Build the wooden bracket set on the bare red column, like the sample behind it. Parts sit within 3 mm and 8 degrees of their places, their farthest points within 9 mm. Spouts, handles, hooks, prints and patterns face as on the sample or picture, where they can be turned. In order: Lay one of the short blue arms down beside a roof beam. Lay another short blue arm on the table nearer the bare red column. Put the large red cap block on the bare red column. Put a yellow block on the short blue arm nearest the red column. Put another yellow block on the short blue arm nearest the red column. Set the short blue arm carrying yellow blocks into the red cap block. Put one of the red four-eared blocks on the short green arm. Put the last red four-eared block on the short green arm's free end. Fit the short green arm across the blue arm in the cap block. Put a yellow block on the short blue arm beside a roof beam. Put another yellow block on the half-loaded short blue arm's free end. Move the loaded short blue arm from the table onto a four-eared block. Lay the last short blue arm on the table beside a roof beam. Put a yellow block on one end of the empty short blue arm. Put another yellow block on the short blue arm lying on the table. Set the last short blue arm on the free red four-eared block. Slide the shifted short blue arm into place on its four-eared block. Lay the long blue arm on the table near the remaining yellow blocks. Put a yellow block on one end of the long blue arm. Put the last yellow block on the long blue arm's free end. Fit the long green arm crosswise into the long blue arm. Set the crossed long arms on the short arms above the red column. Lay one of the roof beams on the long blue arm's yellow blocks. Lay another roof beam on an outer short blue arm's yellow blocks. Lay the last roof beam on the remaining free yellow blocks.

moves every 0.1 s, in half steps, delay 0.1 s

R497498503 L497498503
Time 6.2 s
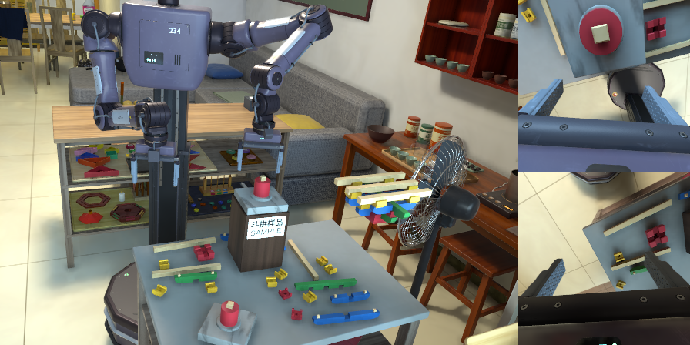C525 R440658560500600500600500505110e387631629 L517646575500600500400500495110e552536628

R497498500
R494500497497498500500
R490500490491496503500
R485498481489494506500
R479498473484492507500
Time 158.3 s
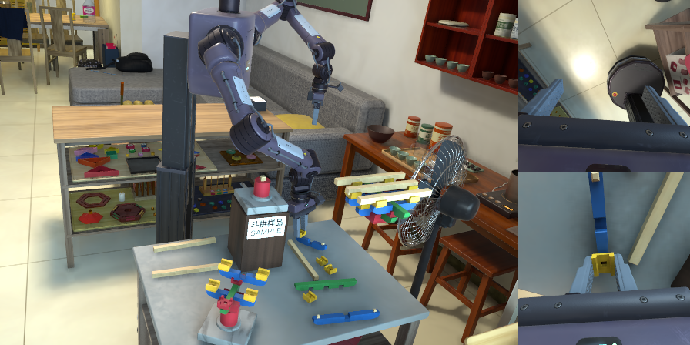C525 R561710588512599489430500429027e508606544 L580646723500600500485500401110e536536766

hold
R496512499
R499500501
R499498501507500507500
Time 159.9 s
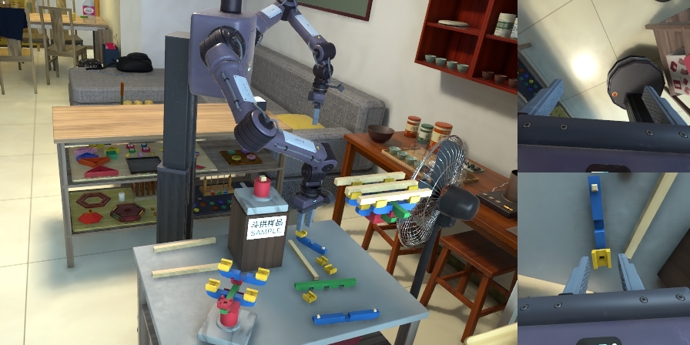C525 R562700585498600501430500429038e509602542 L581646722500600500485500401110e536536767

R519490408
R521498401497502497500
R520500400493504493500
R514500400492504491500
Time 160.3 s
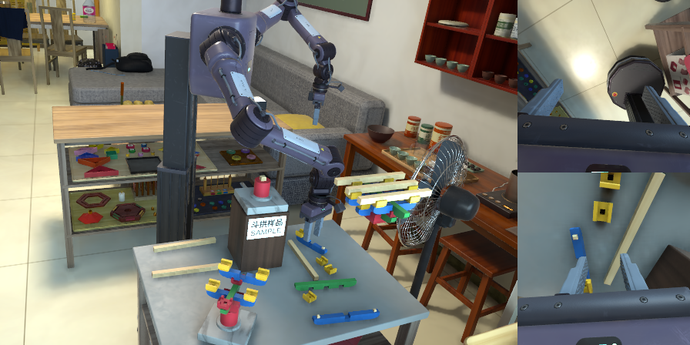C525 R567698565500600500429500430044e507597537 L581646722500600500485500401110e536536767

R505500400490506490500
R490502401490506490500
R476502404490506490500
R456502409490506490500
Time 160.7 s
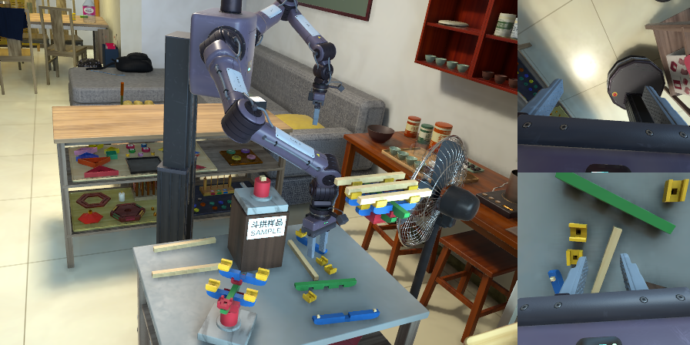C525 R567699542507600493426500433044e501593532 L581646722500600500485500401110e536536767

R444502417490506490500
R453504415489506491500
R474504413489506491500
R502506422492504491500
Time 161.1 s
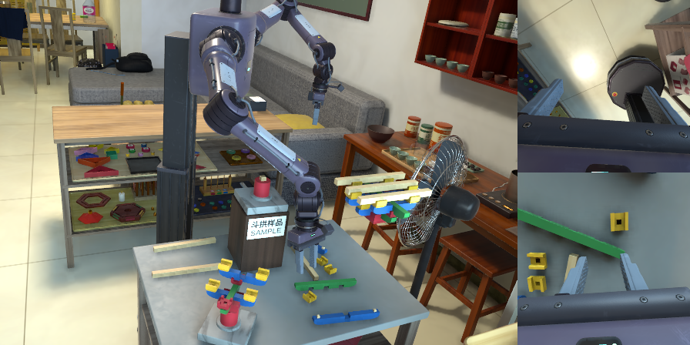C525 R557700522513598484423500436044e490586527 L581646722500600500485500401110e536536767

R520508438493504493500
R520514463
R510518485
R501510496
